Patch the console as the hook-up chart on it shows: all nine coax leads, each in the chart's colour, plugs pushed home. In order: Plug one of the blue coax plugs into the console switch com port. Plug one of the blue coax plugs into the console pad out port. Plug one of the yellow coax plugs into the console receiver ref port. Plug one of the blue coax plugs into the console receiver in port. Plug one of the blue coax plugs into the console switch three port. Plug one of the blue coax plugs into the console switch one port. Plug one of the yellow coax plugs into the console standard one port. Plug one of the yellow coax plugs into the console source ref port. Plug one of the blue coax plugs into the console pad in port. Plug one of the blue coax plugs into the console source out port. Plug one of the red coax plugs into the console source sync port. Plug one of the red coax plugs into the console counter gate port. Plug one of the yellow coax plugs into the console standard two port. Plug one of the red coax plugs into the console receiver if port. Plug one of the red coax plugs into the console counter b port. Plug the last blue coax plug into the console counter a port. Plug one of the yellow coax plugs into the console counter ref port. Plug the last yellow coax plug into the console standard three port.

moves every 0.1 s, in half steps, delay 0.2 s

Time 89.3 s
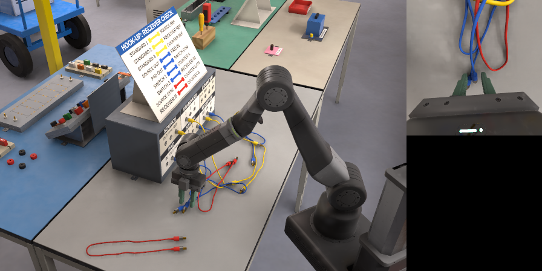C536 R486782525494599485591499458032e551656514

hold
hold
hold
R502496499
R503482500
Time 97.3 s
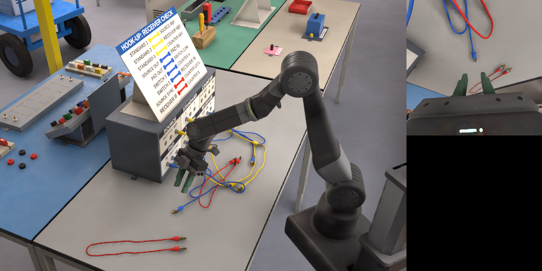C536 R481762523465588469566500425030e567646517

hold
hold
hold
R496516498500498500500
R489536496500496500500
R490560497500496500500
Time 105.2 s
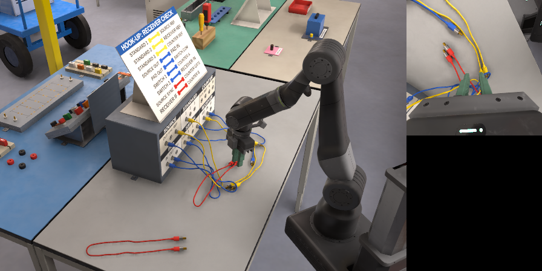C536 R534768563496600497556500417022e584640524

R519534498
R507518500502498499500
R503508500
hold
R502498499
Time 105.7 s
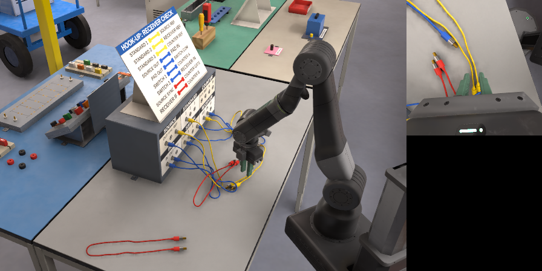C536 R541778563500600500565500424022e578642528

hold
R499504498
R495514496
R494524495
R496532495
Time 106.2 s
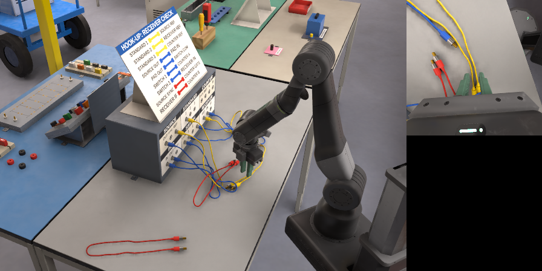C536 R540779563500600500565500424022e577643528

R499530498
R503520500
R503510500
hold
R502500499500500500478
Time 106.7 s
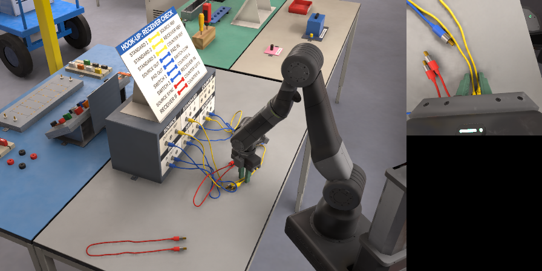C536 R540786563500600500565500424022e571646530

hold
hold
hold
hold
hold
R503500500
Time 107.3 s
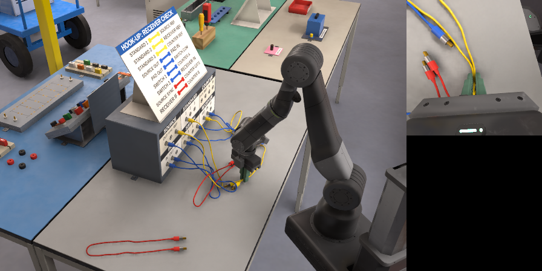C536 R540786563500600500565500424006e571646530

R504494502
R510486507
R526484518500498500500
R542488526500496500500
R555494517500486500500
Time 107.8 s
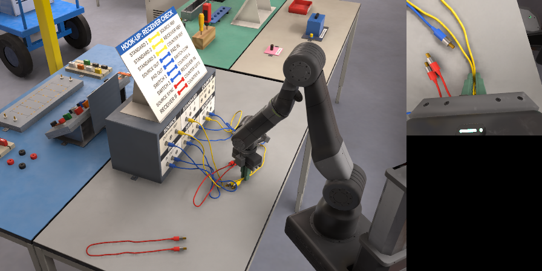C536 R542784564500600500565500424006e574645530

R560498500500476500500
R554502489500474500500
R543506488500478500500
R524510492499486498500
R509512498
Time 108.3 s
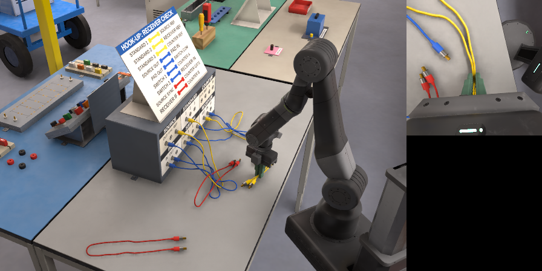C536 R555784565499600500577500436006e580643531

R503508500
hold
hold
R502500499500500500524
hold
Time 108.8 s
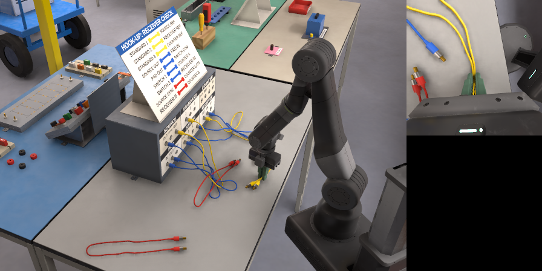C536 R557785565500600500579500439006e579643532

hold
hold
hold
hold
R500490500500502500500
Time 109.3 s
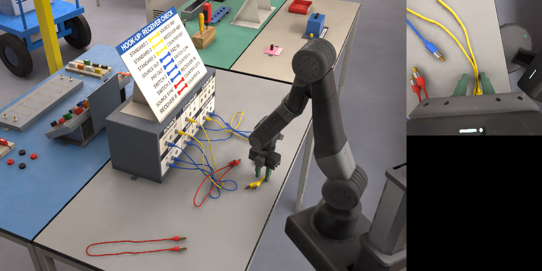C536 R557786565500600500579500439030e579643532

R498474501500506500500
R494460505498522504500
R484456509495546506500
R478462514493562508500
R475476514494570509500
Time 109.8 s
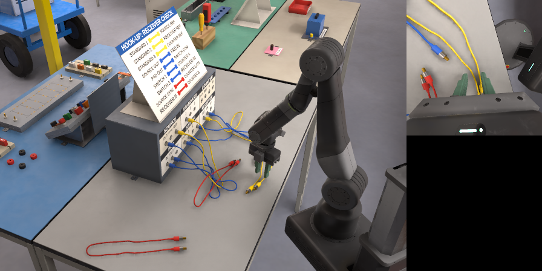C536 R556779566498600499571500430030e584641530

R474486515494574509492
R475490516496574511500
R476494515498572511500
R476494515501570512500
R478494514501570512500
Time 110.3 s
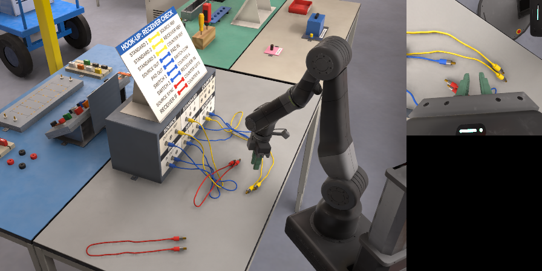C536 R549774570488599498511500401022e588640529

R478494514503568510500
R480494513504564509500
R482494513504560509500
R484494512504556509500
R484494512505552506500
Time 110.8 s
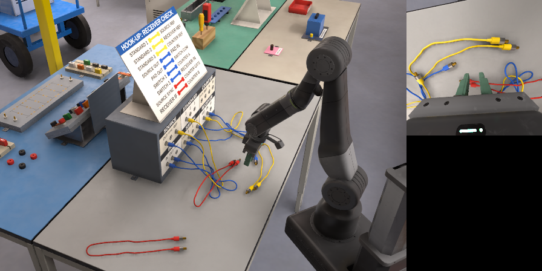C536 R543773574481598511450500414022e588639527

R484494509506550505500
R486494511506550505500
R486494511506550505500
R486494511506552505500
R484494509508556504500
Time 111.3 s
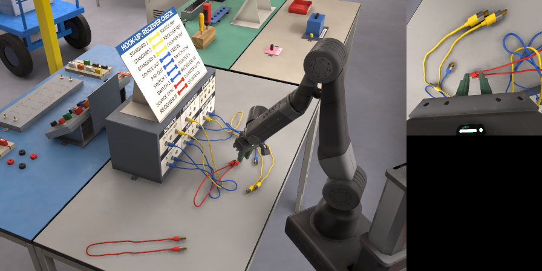C536 R538771577486595526413501452022e584640525

R484492512510562503500
R481492514511566502500
R481494514511570502500
R480496513513570500500
R480500513512570499500
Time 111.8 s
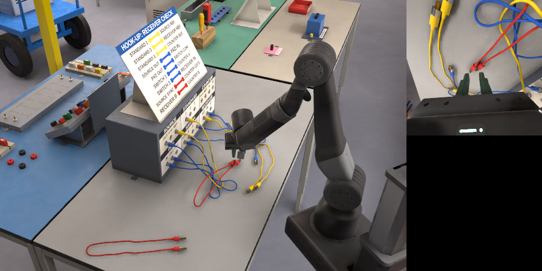C536 R533769580501593538400501502022e578642525

R481510512509564498500
R484524509508552497500
R491528504505536496500
R497526502502518499500
R503518500500506500500
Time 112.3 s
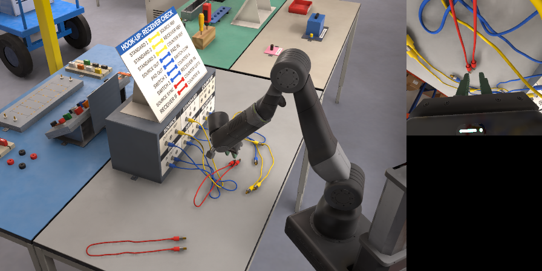C536 R528773583526589538417500556022e563650528

R503508500
hold
hold
hold
R495498494494496505500
R489498488486494511500
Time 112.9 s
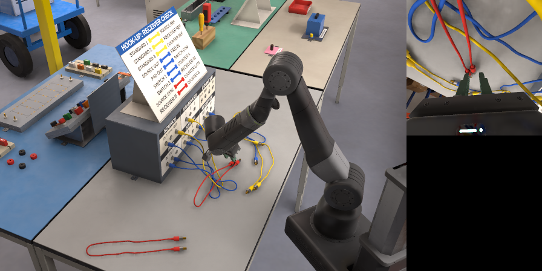C536 R527776584528588537420500560022e558653530

R485504484481492514500
R484514482479492516500
R489524488486494511500
R498530497
R502524499
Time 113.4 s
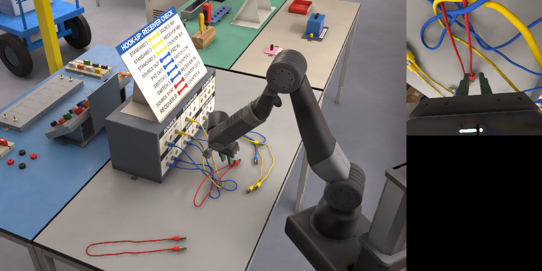C536 R524778580517595525417500556022e561651531

R503514498
R508506497
R509500496
R509498496
R508498497
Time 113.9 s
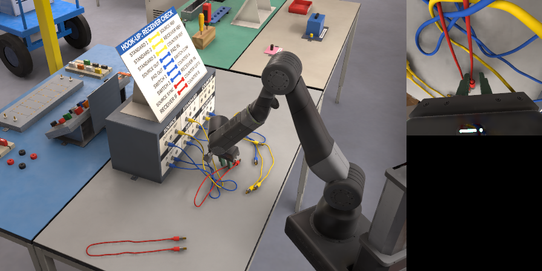C536 R524783580516596524416500555022e558653532

R506498498
hold
hold
hold
R503498500
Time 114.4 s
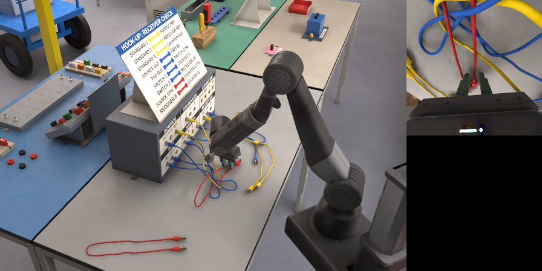C536 R525783579516596524416500555022e559653532

R505498504
R508500507
R509500508
R509498508
R508498507
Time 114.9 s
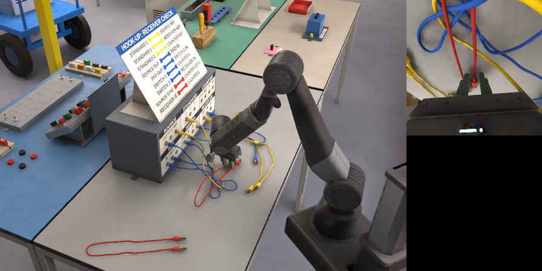C536 R526783580516596524417500555022e559653532

R508498507
R507498510
R507498510
R509500508
R506500505
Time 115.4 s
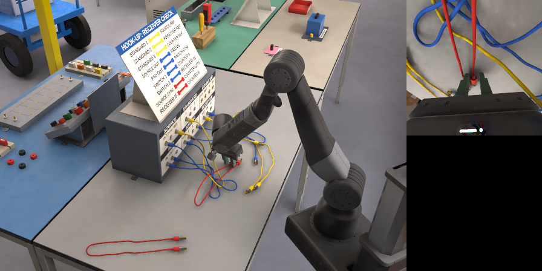C536 R527783582516596524416500555022e559653534

hold
hold
hold
R504498502
R507498502
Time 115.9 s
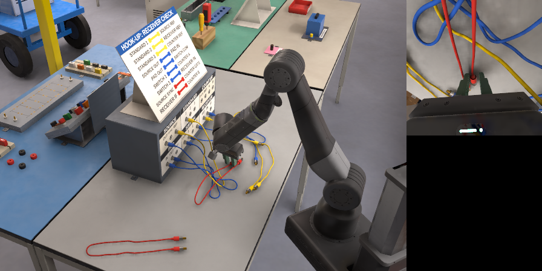C536 R528783583516596524416500555022e560653534

R508498504
R509498506
R508500507
R506500505
R505498504
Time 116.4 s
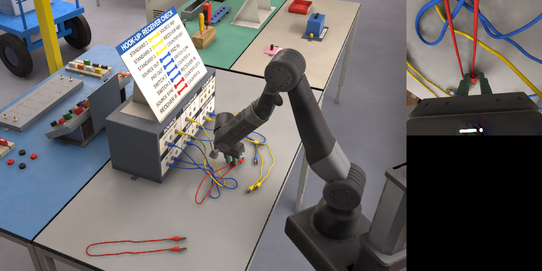C536 R529783585516596524416500555022e560653535

hold
hold
hold
R503500500500500500478
hold
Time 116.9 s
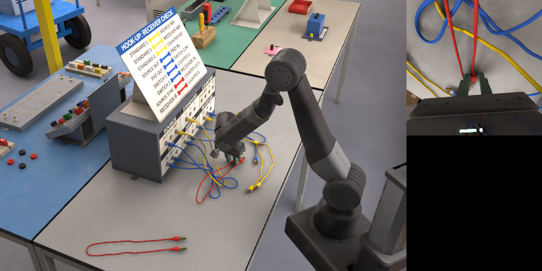C536 R530783585516596524416500555022e561653536

hold
R502498499
hold
hold
R502490499
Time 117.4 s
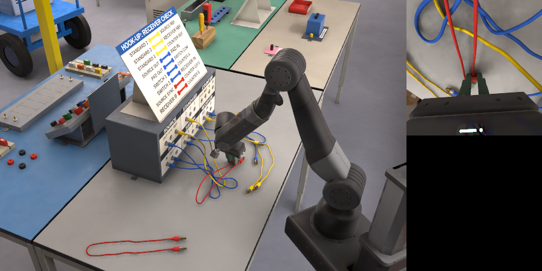C536 R530783585516596524416500555014e560653536

R502476499
R498448497500494500500
R492418496502486499500
R478404491504472499500
R461410484506450498500
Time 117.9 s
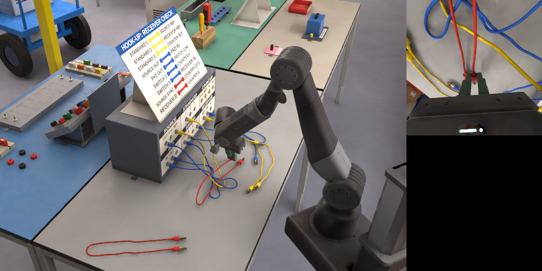C536 R529775585516596525415500552014e564650534

R449426478506434498500
R442446476506430498500
R442458476507428500500
R442466476507426502500
R442468476507426502500
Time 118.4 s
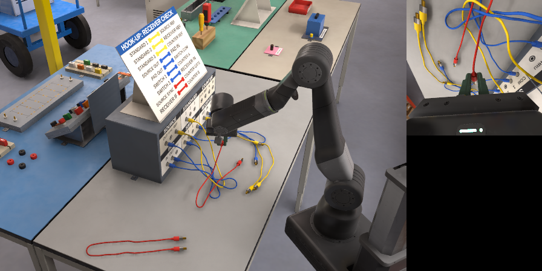C536 R516755580501594535400500501014e576643524

R442470476507428502500
R445472476505430504500
R445474476505432506500
R446476478505436506500
R447480482504440505500
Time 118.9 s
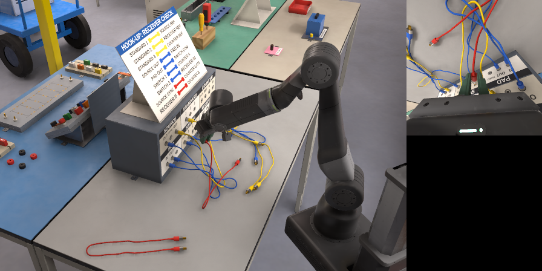C536 R498747573472591531426500433014e581640520

R446490491502450503500
R446502501502464503500
R454508505501478502500
R469508506500488503500
R486506505
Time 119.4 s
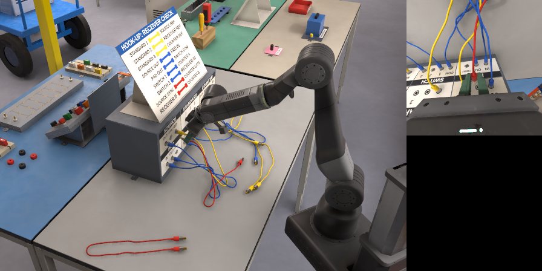C536 R484745571459589519458500409014e577642521

R498502504500500500500
hold
hold
hold
hold
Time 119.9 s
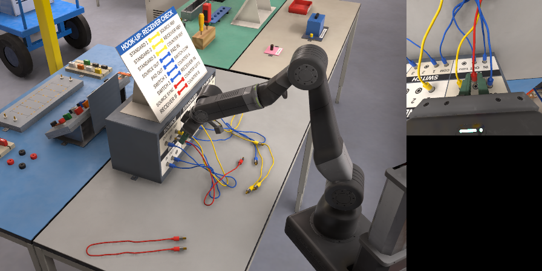C536 R481746572458589518460500408014e573644523

hold
hold
hold
hold
hold
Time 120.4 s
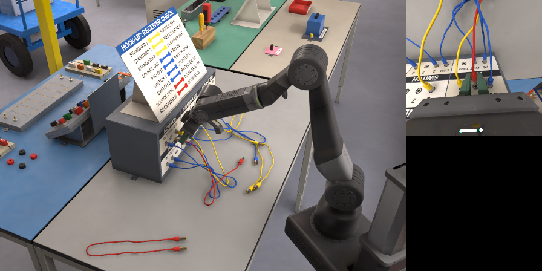C536 R481746572458589518460500408014e573644523

hold
hold
hold
hold
hold
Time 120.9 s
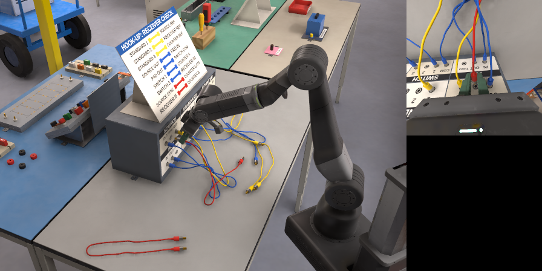C536 R481746572458589518460500408014e573644523

hold
hold
hold
hold
hold
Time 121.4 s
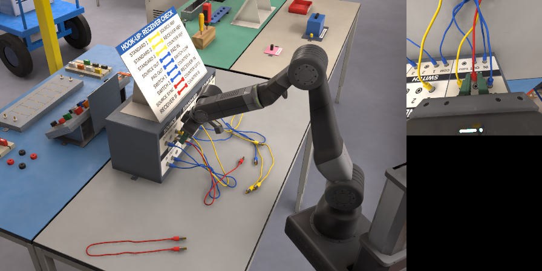C536 R481746572458589518460500408014e573644523

hold
hold
hold
hold
hold
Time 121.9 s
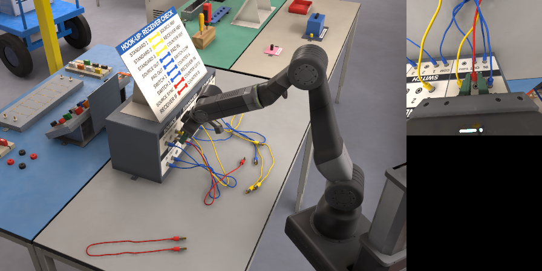C536 R481746572458589518460500408014e573644523

R502498499
R494498502500498500500
R486498505
R486498505
R489498506
R489498506
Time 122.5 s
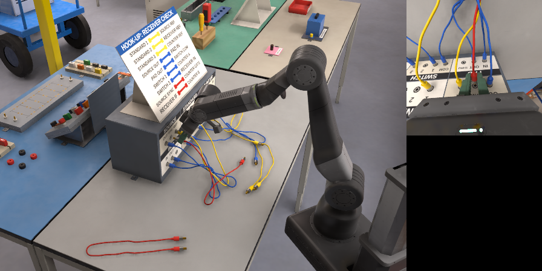C536 R479746572458589518461500408014e571645524

R488498507
R485498506
R482498509
R483498508
R485498506
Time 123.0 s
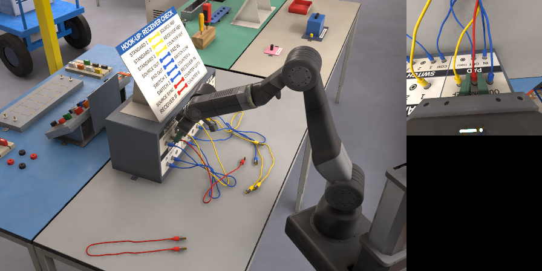C536 R476746574459590517461500408014e569646524

R494498502
R502498499
R504498499
hold
hold
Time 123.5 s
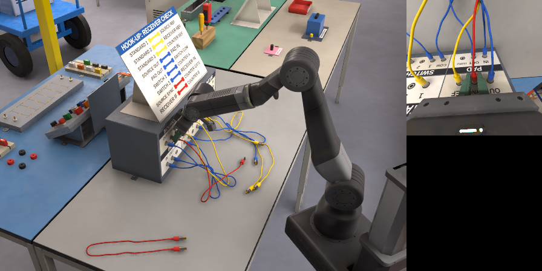C536 R475746574459589517461500408014e568646525

R503498498500500500516
hold
hold
hold
hold
hold
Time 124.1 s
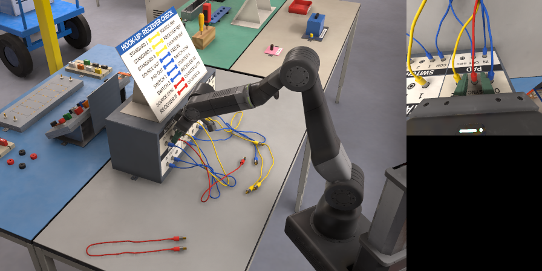C536 R475746574459589518461500408030e568646525

R507490500
R516474498500502500500
R537466500500516500500
R564466505500536500500
R581482512501550502500
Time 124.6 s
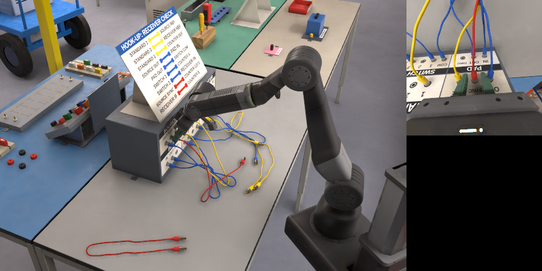C536 R476744574459589518461500408030e570645524

R588504517501556502500
R587524520500560500500
R587534520500562500500
R587538520501564502500
R590542520503566500500
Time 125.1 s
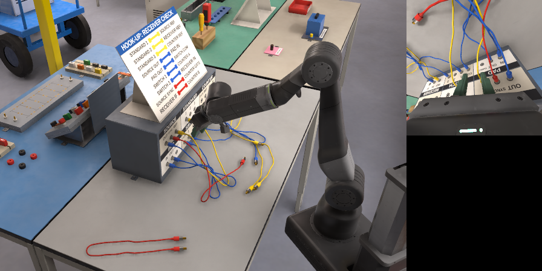C536 R497742577470589534424500435030e582640520

R593548521502566499500
R593556521500568500500
R593564521500566500500
R587570520502564499500
R575570517502554499500
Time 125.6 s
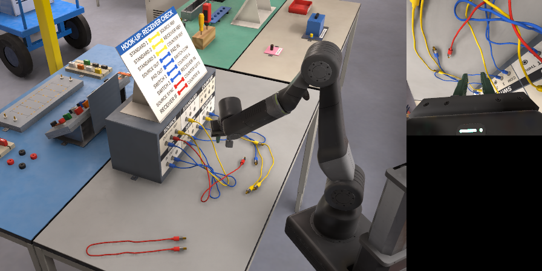C536 R521755583496589546400500491030e581641522

R556568511500540500500
R536556505500526500500
R518538501500512500500
R507520500500504500500
R504506499
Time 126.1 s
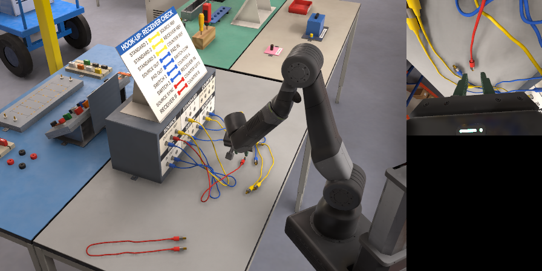C536 R539773587517588544406501535030e570646530

hold
hold
hold
R502512506501498502500
R504524509
R505530506500498500500
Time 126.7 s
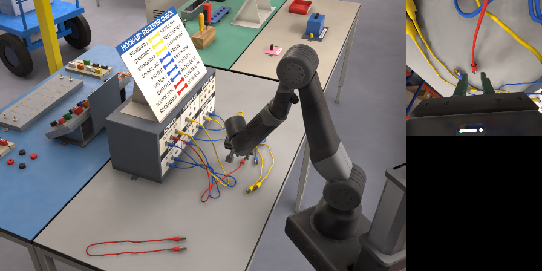C536 R540776587517588544407500536030e567648532

R502530503
R503522500
R502512499500500500470
R502506499
hold
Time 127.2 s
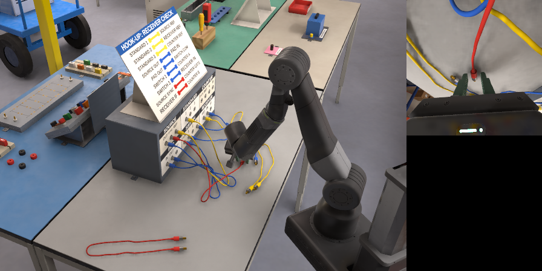C536 R540784588517588544406500535030e562651535

hold
hold
hold
R502496499
R502482499
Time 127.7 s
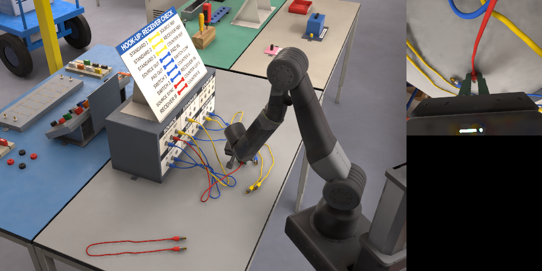C536 R540784588517588544406501535014e562652536

R500464503500496500500
R495438514500488500500
R489416526500476500500
R479412543500460500500
R472422556500448500500
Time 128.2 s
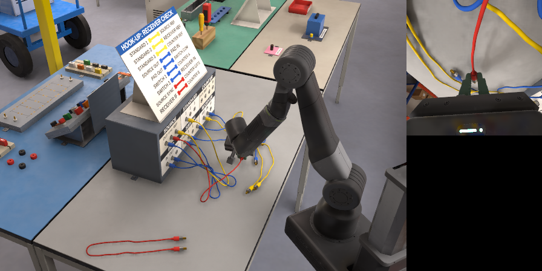C536 R539777589515588545405500531014e568648533

R468438561501444502500
R469452558501442502500
R471460554502446499500
R473466550502450499500
R475472546500454500500
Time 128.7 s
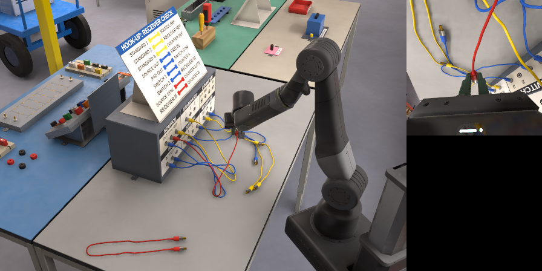C536 R531758604493588546401500485014e582642531

R476474545500456500500
R477476542500456500500
R478476541500456500500
R475474544502456499500
R475476546502454499500
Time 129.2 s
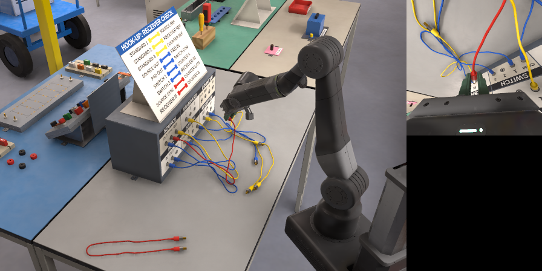C536 R523749618472588537419500441014e584643537

R470478550500450500500
R464482552500452500500
R457494547500462500500
R456504538500472500500
R466508525501484502500
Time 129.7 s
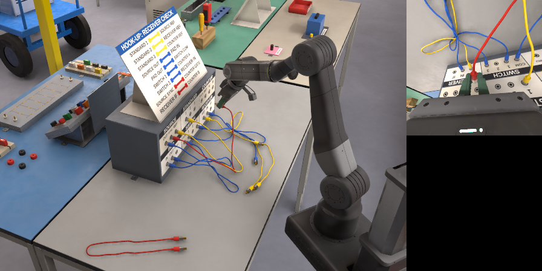C536 R514744632459589523451500413014e579648549

R480508510
R491502502
hold
hold
hold
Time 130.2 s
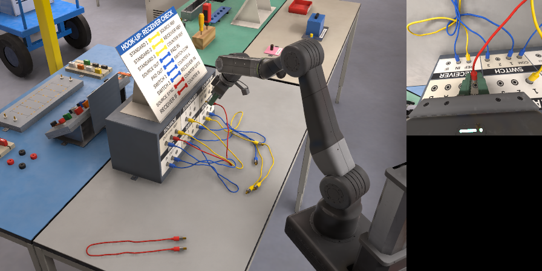C536 R507746636457588519460500408014e576652554

R494500502
R486500505500498500500
R486500505
R489498506
R488498504
R485498506
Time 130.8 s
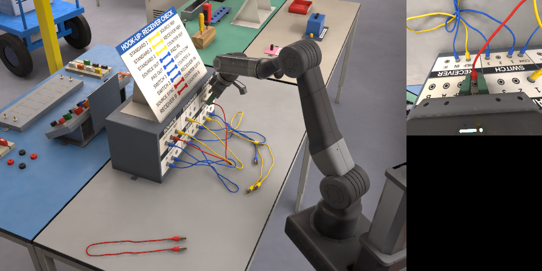C536 R505746638457588518461500408014e574653555

R483498508
R482498509
R483498508
hold
R497498502
